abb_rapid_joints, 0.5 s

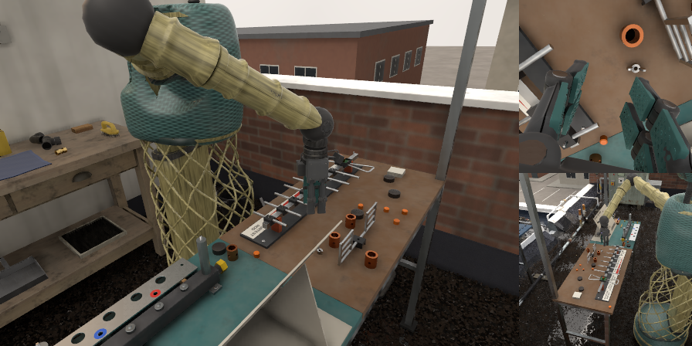R joints 115 51 41 119 -90 -58 29, 622 -280 138, 0 0 -100, 53 -85 0, 47. Torso joints 810. Base. Camera 888 -1019 616, -46 77 -44, 87 49 -5
MoveAbsJ [115.1,51.4,40.7,118.9,-89.6,-57.6,28.6], vmax, fine, tool0;
g_MoveTo 47.1;
Set_torso [809.6];
Set_base [0.0,0.0,0.0];

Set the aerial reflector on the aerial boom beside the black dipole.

MoveAbsJ [111.7,46.0,43.1,110.9,-85.5,-56.2,4.2], vmax, fine, tool0;
